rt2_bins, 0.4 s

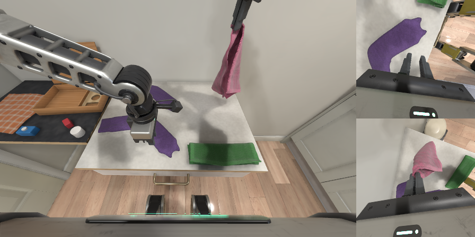R 573 -181 463, 24 -6 -97, -83 -52 -17, 3. L 309 87 221, 0 0 -100, -100 1 0, 22. Base. Head 0 52. Camera 115 0 573, 62 0 -79, 0 -100 0

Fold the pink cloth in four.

0 74 173 167 139 154 58 254 128 128 128 128 128 128 204 128 128 128 128 128
